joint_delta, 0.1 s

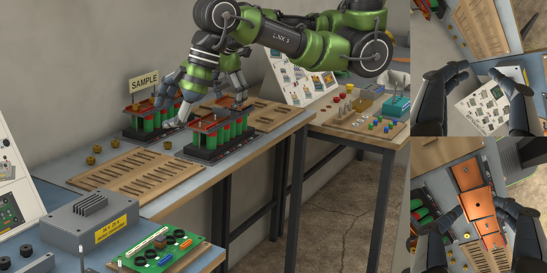R joints -50 10 86 -40 -88 -115, 428 69 977, -5 -13 -99, -94 34 0, 52, tips 0 -35 145, 12 32 147, -12 36 147. L joints 48 -11 123 -6 -93 -83, 380 462 1062, 63 -11 -77, -57 60 -56, 34, tips 0 26 146, 12 -25 147, -12 -25 147. Torso joints 816. Base. Camera -234 1439 1463, 44 -82 -37, -88 -48 2

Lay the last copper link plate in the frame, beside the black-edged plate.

R514486521538539465485t500510498i500491498m500492498 L500500500500500500499i500500500m500500500 B500500500
